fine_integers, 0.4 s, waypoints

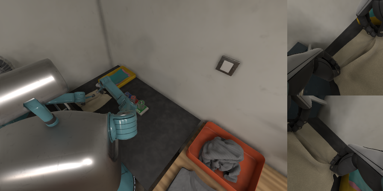R 609 -37 31, 0 0 -100, 80 59 0, 0, tips 15 41 123, 21 55 125, 4 55 124. L 505 102 33, 2 1 -100, -81 -58 -3, 0, tips 15 -41 122, 21 -54 124, 4 -57 124. Base. Camera -204 -274 903, 64 -10 -76, -15 -99 1
60948,-3665,3131,14138,28052,-31,0,1548,4066,12304,2071,5499,12511,421,5526,12421,50461,10189,3325,-27723,14293,-244,0,1549,-4141,12212,2106,-5422,12402,448,-5673,12378,0,0,0

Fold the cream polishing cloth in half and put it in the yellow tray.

60985,-3661,4140,14144,28053,-36,0,1547,4468,12207,2024,4948,12325,426,5460,12355,50539,10244,4327,-27724,14291,-233,0,1628,-4496,12088,2074,-5164,12309,445,-5738,12376,10,6,0
